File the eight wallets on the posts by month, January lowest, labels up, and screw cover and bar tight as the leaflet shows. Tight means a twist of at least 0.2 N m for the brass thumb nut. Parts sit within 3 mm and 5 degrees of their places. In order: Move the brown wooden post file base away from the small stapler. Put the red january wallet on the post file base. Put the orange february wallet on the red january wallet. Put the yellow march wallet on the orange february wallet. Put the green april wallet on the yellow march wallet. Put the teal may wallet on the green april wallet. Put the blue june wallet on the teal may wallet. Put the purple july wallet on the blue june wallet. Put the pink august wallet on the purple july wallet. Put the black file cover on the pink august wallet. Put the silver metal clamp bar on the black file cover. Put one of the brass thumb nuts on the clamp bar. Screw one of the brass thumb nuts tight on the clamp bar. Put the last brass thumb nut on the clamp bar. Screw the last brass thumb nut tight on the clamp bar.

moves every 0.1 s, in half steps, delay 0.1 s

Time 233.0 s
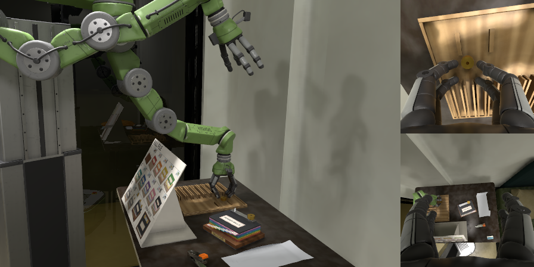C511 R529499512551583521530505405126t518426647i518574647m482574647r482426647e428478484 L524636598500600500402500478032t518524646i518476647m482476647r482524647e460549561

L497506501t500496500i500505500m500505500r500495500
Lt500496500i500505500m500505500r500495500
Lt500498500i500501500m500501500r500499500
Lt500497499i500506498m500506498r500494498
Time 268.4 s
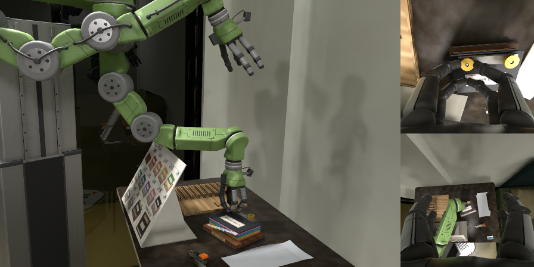C511 R530499512551583521530505405126t518426647i518574647m482574647r482426647e428478484 L527624534500600500551500414019t519517646i518482646m482495642r482505641e450552538

Li501538478
Li501538478
Li501538478
L497494501500502500500i501538478
L497494501500508500500i501538478
L497494501501510498500i502538478
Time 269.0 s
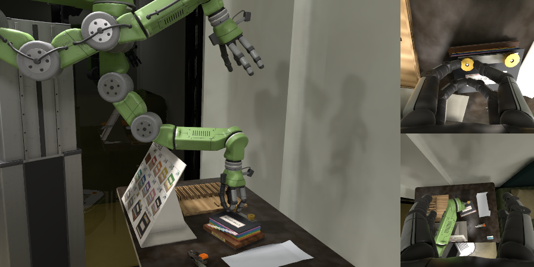C511 R530499512551583521530505405126t518426647i518574647m482574647r482426647e428478484 L527624534499600500549500413019t519517646i518482646m482495642r482505641e450552539

L497494501501508498500i502538478
L497494501i502538478
Li502538478
Li502538478
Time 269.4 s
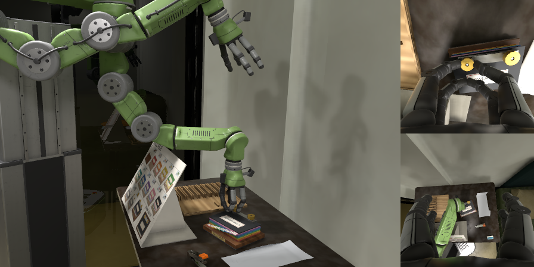C511 R530499512551583521530505405126t518426647i518574647m482574647r482426647e428478484 L527624535499600500545500410019t519517646i518482646m482495642r482505641e450552539

Li502538478
L497494501501506498500i502538478
L497494501501510498500i502538478
L497494501500508500500i502538478
Li502538478
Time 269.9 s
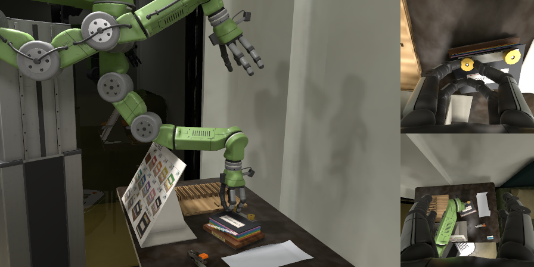C511 R530499512551583521530505405126t518426647i518574647m482574647r482426647e428478484 L527624535499600500541501409019t519517646i518482646m482495642r482505641e450552539

Li502538478
Li502538478
Li502538478
L497494501501506498500i502538478
L497494501501508498500i502538478
L497494501i502538478
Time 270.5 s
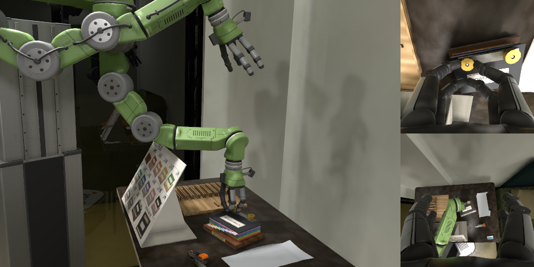C511 R530499512551583521530505405126t518426647i518574647m482574647r482426647e428478484 L527624535499600500540501408019t519517646i518482646m482495642r482505641e451552539

L497494501498504499500i502538478
Li502538478
Li502538478
Li502538478
